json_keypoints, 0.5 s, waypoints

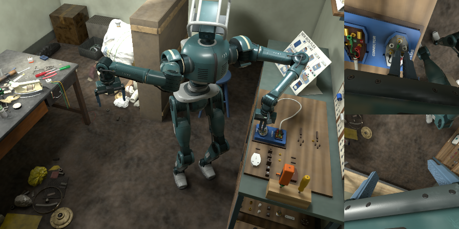R 164 -571 345, 0 0 -100, 0 100 0, 110. L 387 210 76, 1 0 -100, -64 -77 -1, 7. Base. Camera 1252 -659 1253, -68 25 -69, 35 94 0
{"right": {"points": [164.5, -571.0, 464.6, 164.4, -636.0, 344.7, 164.3, -506.0, 344.6]}, "left": {"points": [386.2, 210.1, 196.3, 378.8, 199.8, 76.2, 396.1, 220.7, 76.4]}, "base": [0.0, 0.0, 0.000]}

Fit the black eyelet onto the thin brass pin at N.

{"right": {"points": [163.7, -571.1, 465.1, 163.7, -636.1, 345.1, 163.7, -506.1, 345.1]}, "left": {"points": [401.1, 228.7, 198.2, 393.5, 217.6, 78.1, 412.0, 240.0, 78.3]}, "base": [-0.2, 0.0, 0.000]}
